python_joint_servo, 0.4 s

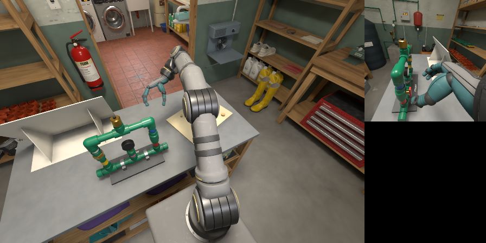R joints 17 44 0 55 45 108 -63, 483 6 1080, -58 28 -77, 43 90 0, 55, tips 12 5 104, 20 73 105, 5 73 105. Torso joints 543. Base. Camera 10 123 1512, 58 -30 -75, -46 -89 0
arm.servo_j([0.290, 0.760, 0.006, 0.964, 0.789, 1.890, -1.098])
arm.gripper.move(0.055)
arm.move_thumb(0.012, 0.005, 0.104)
arm.move_index(0.020, 0.073, 0.105)
arm.move_middle(0.005, 0.073, 0.105)
torso.move(0.543)
base.move(0.000, 0.000, 0.000)

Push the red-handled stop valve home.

arm.servo_j([0.294, 0.783, 0.009, 0.912, 0.796, 1.912, -1.076])
